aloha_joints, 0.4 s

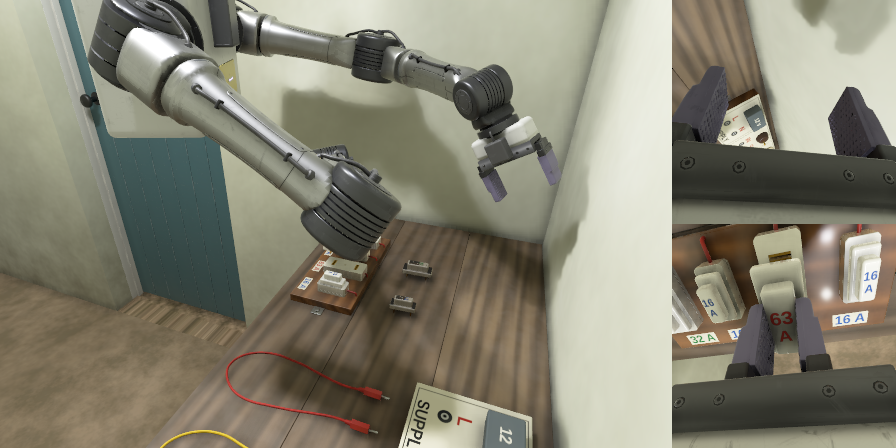R joints 59 27 -103 122 45 -88 -57, 325 -65 105, 14 -5 -99, -37 -93 0, 21. L joints 80 -8 -89 58 61 -58 -56, 641 -188 287, 46 -32 -83, 64 -52 56, 86. Torso joints 456. Base. Camera 324 -851 570, -1 88 -48, 100 1 -1
[1.402, -0.135, -1.555, 1.018, 1.056, -1.015, -0.980, 0.92, 1.034, 0.470, -1.794, 2.132, 0.787, -1.538, -0.998, 0.23, 0.456, 0.000, 0.000, 0.000]

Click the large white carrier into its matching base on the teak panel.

[1.402, -0.135, -1.555, 1.018, 1.056, -1.014, -0.980, 0.92, 1.020, 0.472, -1.805, 2.090, 0.767, -1.503, -1.020, 0.01, 0.456, 0.000, 0.000, 0.000]
